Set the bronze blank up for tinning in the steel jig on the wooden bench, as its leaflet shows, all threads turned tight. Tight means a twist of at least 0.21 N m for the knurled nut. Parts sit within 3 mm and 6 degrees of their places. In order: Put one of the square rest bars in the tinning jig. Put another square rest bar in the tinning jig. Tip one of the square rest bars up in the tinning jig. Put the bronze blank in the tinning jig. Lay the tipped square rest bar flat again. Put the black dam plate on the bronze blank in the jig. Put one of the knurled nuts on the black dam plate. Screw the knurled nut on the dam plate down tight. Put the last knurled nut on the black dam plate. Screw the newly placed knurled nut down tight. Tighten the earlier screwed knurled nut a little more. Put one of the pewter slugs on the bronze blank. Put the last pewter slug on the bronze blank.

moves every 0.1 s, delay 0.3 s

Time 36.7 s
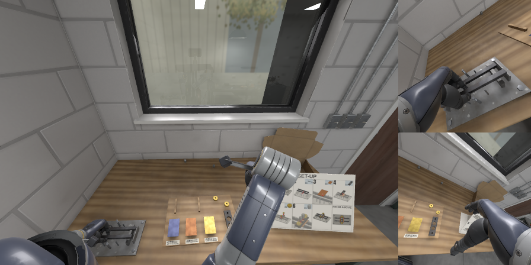C530 R543600328500600500531500595096t515488623i521606624m504606625r487607622l472604602e499600261 L391684323513599500503500400000t516464624i516443626m506455563r490457556l478458551e450640262

L500511498
L500508499
L500504499
hold
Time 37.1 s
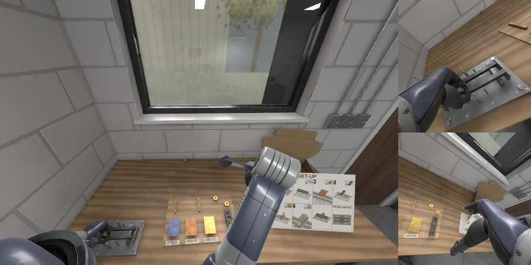C530 R543600328500600500531500595096t515488623i521606624m504606625r487607622l472604602e499600261 L391688323514599501503500400000t516464624i516443626m506455563r490457556l478458551e450640262

hold
hold
L501500499t502481493i503520491
Lt501493498i501507498
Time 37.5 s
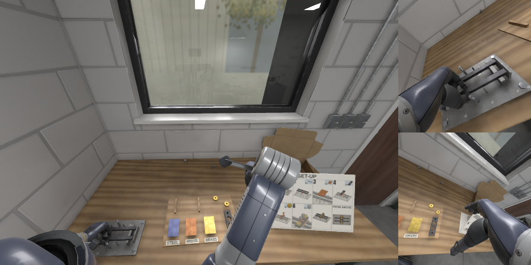C530 R543600328500600500531500595096t515488623i521606624m504606625r487607622l472604602e499600261 L391689323514599501503501400000t516464624i516443626m506455563r490457556l478458551e450640263

Lt500501500i500499500
Lt500502500i500498500
Lt500503500i500497500
Lt501504500i500496500
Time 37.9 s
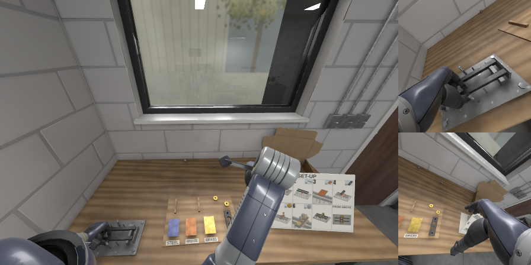C530 R543600328500600500531500595096t515488623i521606624m504606625r487607622l472604602e499600261 L391689323514599501503501400002t516465624i516442626m506455563r490457556l478458551e450640263

Lt500512500i499488500m500502503r500500503l500501504
Lt499519500i499481500m500503505r500501504l500501503
Lt499523500i499477500m500501507r500502507l501502506
Li500482499m500500506r500501503l500501502
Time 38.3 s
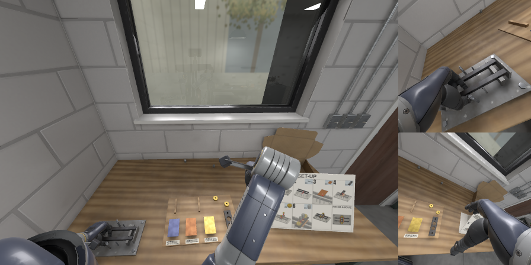C530 R543600328500600500531500595096t515488623i521606624m504606625r487607622l472604602e499600261 L391690323514599501503500400010t516471624i516436626m507456564r490457556l478459551e450640262

Li500482499m500499506r500500502l500500502
Li500482499r500500502l500500502
Li499481499
Li499481498r500500502
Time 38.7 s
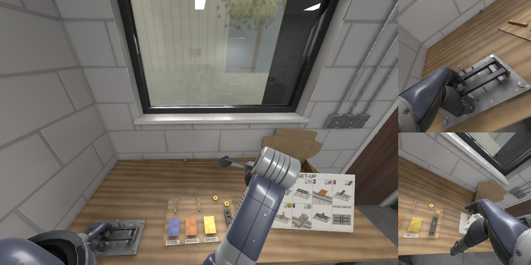C530 R543600328500600500531500595096t515488623i521606624m504606625r487607622l472604602e499600262 L391689323514599501503501400038t515493624i516423625m507457572r490459561l478460556e450641263

Li499481498r500500502l501500502
Li499480497r500500502
Li499479497
Li499478497r500501501l500501501
Li499477497
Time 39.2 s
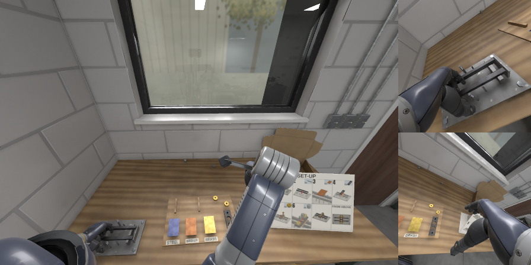C530 R543600328500600500531500595096t515488623i521606624m504606625r487607622l472604602e499600262 L391689323514599501503501400041t515494624i516419625m506457574r490459565l479460559e450641263

Li499477497
Li499476496
Li499475496
hold
Li498474495
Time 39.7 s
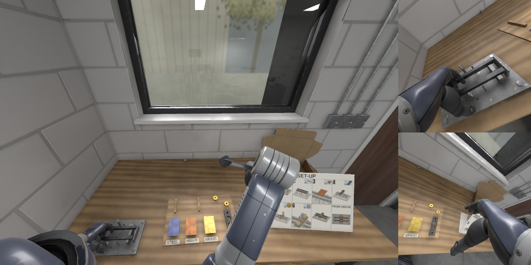C530 R543600328500600500531500595096t515488623i521606624m504606625r487607622l472604602e499600263 L391689322514599501503501400042t515494624i516417626m506457574r490460566l478461560e450641264

Li498474495
Li498473494
hold
Li499472494
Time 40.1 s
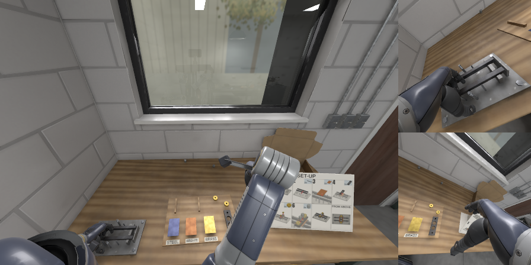C530 R543600328500600500531500595096t515488623i521606624m504606625r487607622l472604602e499600263 L391689322514599501503501400042t515494624i515416626m506457574r490460566l478461560e450641264

L500498507
L500485507i499471493
L502469508500501501500
L513458509500506501500
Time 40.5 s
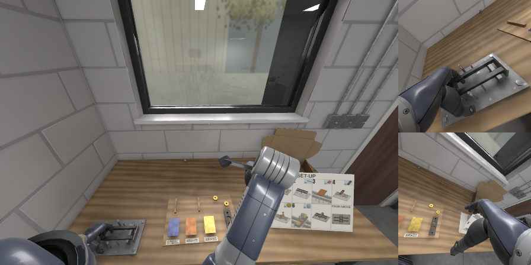C530 R543600328500600500531500595096t515488623i521606624m504606625r487607622l472604602e499600263 L391689322514599501503500400043t515494624i515415626m506457574r490460566l478461560e450641264

L527459506500512501500i500498500
L542472506500518502500i501519505
L554489506500523502500i501522506
L559497507501526501500i501516503
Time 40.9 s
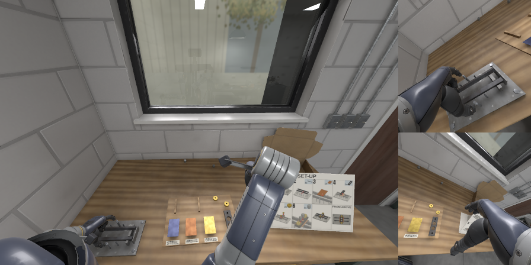C530 R543600328500600500531500595096t515488623i521606624m504606625r487607622l472604602e499600261 L397674324512599500494501400056t515494624i514389620m506457574r490460566l478461560e450640262

L559499508502526501500
L559500509501526501500i500503500
L559500509501526501500
L558500508502526501500
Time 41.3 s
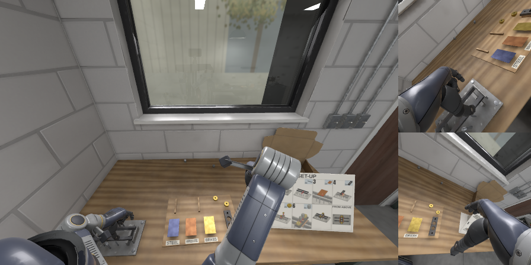C530 R543600328500600500531500595096t515488623i521606624m504606625r487607622l472604602e499600262 L421671328508600497458501409045t515494624i515411625m506457574r490460566l478461560e455641257

L558500508502526501500
L558499508502525501500
L558499507502525500500
L558499508503526500500
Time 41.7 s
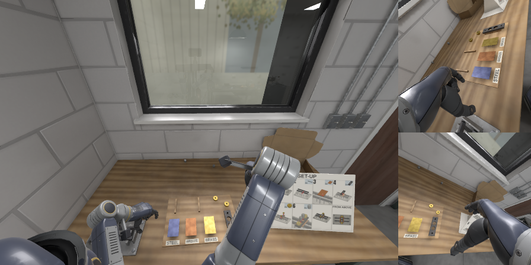C530 R543600328500600500531500595096t515488623i521606624m504606625r487607622l472604602e499600261 L447671332504600496425501434044t515494624i515412625m506457574r490460566l478461560e455641254

L558499508503525500500
L556500508502524500500
L550500507502522499500
L537499505502516499500
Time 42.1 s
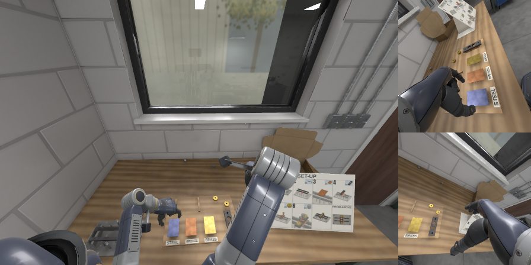C530 R543600328500600500531500595096t515488623i521606624m504606625r487607622l472604602e499600261 L469671335502600498407501463044t515494624i515412625m506457574r490460566l478461560e453641257

L523498502502510499500
L510498500
L503499499500501500500
L500500499500500500500
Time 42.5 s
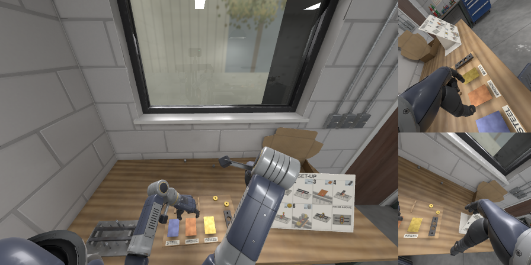C530 R543600328500600500531500595096t515488623i521606624m504606625r487607622l472604602e499600261 L489671338502600500400502493044t515494624i515412625m506457574r490460566l478461560e451640268

hold
L500502499
L499515499
L499531499
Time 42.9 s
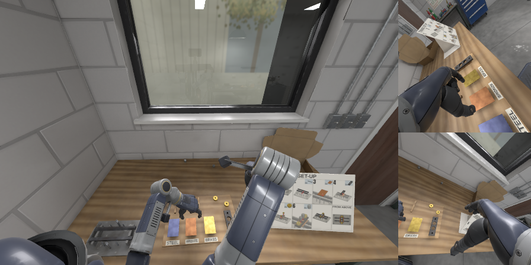C530 R543600328500600500531500595096t515488623i521606624m504606625r487607622l472604602e499600261 L490671339502600500400502494044t515494624i515412625m506457574r490460566l478461560e451640268

L499542498501499499500
L498544498
L499534499
L500521499
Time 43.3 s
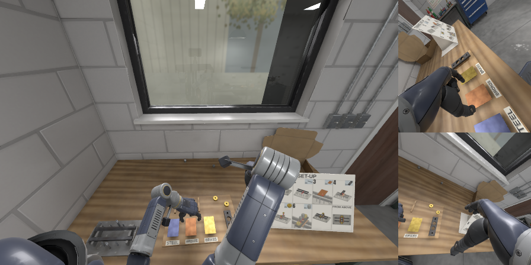C530 R543600328500600500531500595096t515488623i521606624m504606625r487607622l472604602e499600261 L489684338503600500400503493044t515494624i515412625m506457574r490460566l478461560e452640265

L501510499
hold
hold
L501499498500500501500
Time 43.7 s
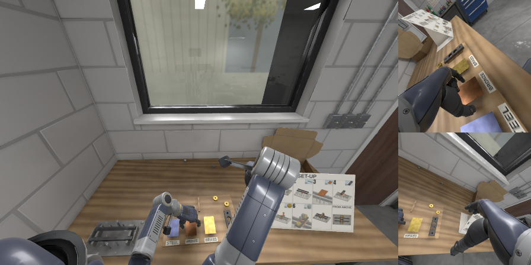C530 R543600328500600500531500595096t515488623i521606624m504606625r487607622l472604602e499600261 L489695338503600500400503493044t515494624i515412625m506457574r490460566l478461560e452640265

hold
hold
hold
hold
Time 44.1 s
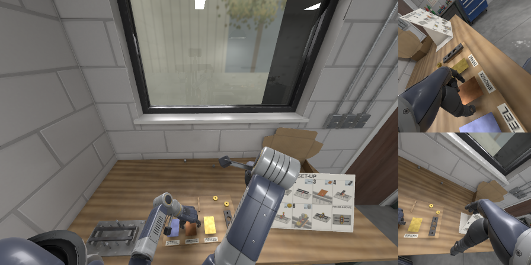C530 R543600328500600500531500595096t515488623i521606624m504606625r487607622l472604602e499600261 L489695338502600500400502493044t515494624i515412625m506457574r490460566l478461560e452640265

hold
L501499498
hold
L501499499
hold
Lt500496500i500505500
Lt500495500i500506500
L500499499
Lt500496500i500505500
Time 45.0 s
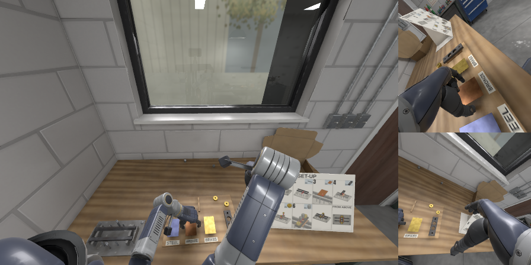C530 R543600328500600500531500595096t515488623i521606624m504606625r487607622l472604602e499600261 L489695338502600500400502493044t515494624i515412625m506457574r490460566l478461560e452640265

Lt500496500i500505500
Li500505500
Lt500499500i500501500
Li500501500m500500499r500500499l500499499
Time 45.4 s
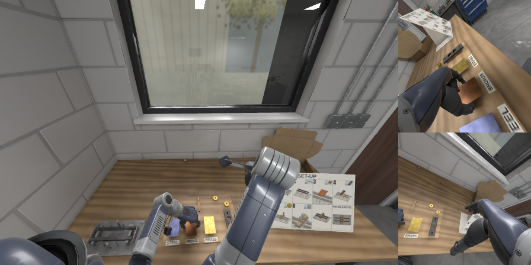C530 R543600328500600500531500595096t515488623i521606624m504606625r487607622l472604602e499600261 L489695338502600500400502493036t515489624i515419625m506457574r490460566l478461560e452640265

Lm500500498l500499498
Lt500498500i500502500r500499498
hold
Lm500500499l501500499
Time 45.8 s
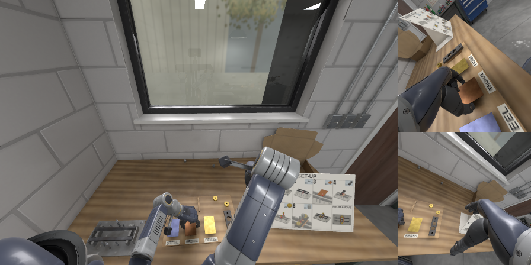C530 R543600328500600500531500595096t515488623i521606624m504606625r487607622l472604602e499600261 L489695338502600500400502493035t515489624i515420625m507457572r490460565l478460558e452640265

hold
L501497499
L501483499
L500467498
L500452498
L500443499
